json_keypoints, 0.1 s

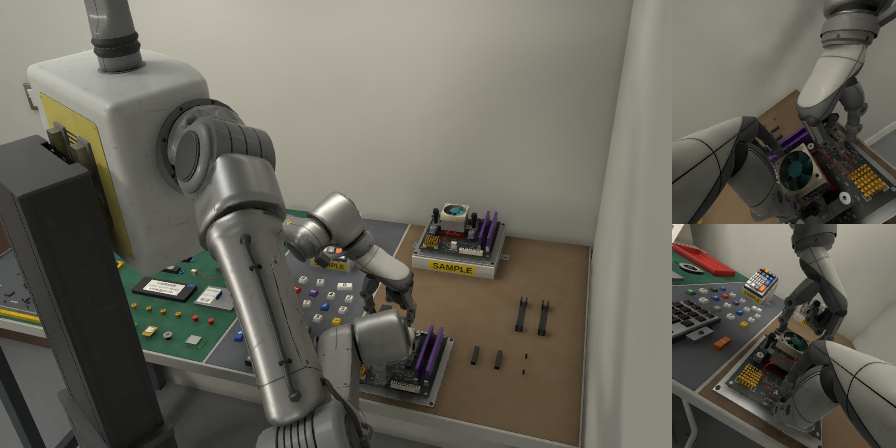R 292 -275 44, -1 13 -99, 88 47 6, 2, tips 16 35 134, 18 60 133, 7 47 80, -11 43 71. L 375 -212 89, -1 -2 -100, -47 88 -1, 35, tips 13 -14 134, 17 -84 135, 7 -48 68, -11 -47 60. Base. Camera -307 -903 880, 54 67 -51, 75 -66 -7
{"right": {"points": [292.7, -290.8, 163.3, 282.2, -280.2, 43.7, 301.8, -269.9, 45.0], "thumb": [16.0, 35.2, 134.0], "index": [17.7, 60.2, 133.1], "middle": [6.9, 46.8, 80.2], "ring": [-10.8, 43.3, 71.0]}, "left": {"points": [376.6, -210.0, 209.4, 362.0, -187.5, 89.2, 387.8, -236.4, 89.6], "thumb": [12.7, -14.4, 133.9], "index": [17.2, -83.6, 135.5], "middle": [6.6, -48.3, 68.0], "ring": [-10.9, -46.8, 60.3]}, "base": [0.0, 0.0, 0.000]}

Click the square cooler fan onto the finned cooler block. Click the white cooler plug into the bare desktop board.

{"right": {"points": [292.5, -290.1, 149.2, 276.8, -282.6, 29.6, 301.5, -269.6, 30.4], "thumb": [16.3, 35.4, 134.7], "index": [15.6, 71.5, 136.8], "middle": [6.9, 46.9, 80.3], "ring": [-10.8, 43.3, 71.1]}, "left": {"points": [377.4, -210.5, 209.6, 366.2, -194.5, 89.5, 385.0, -230.2, 89.7], "thumb": [13.1, -36.2, 130.8], "index": [18.7, -62.7, 131.3], "middle": [6.6, -48.3, 67.9], "ring": [-11.6, -46.2, 60.1]}, "base": [-0.1, 0.0, 0.000]}
